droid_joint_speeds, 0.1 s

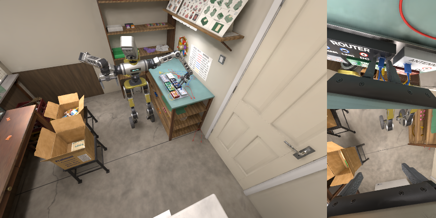R joints -16 135 39 99 -45 97 -147, 370 -283 1192, 0 0 -100, 0 100 0, 110. L joints -19 112 -54 76 -3 75 20, 187 534 862, -1 -65 -76, 100 -1 0, 29. Torso joints 394. Base. Camera 1380 -213 1882, -62 27 -73, 38 92 2

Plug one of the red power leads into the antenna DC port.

[0.00, 0.01, 0.00, 0.01, 0.00, -0.01, 0.01, 0.00, 0.15, 0.95, -0.37, 0.92, 0.25, -0.84, -0.10, 0.74, 0.003, 0.000, 0.000, 0.00]
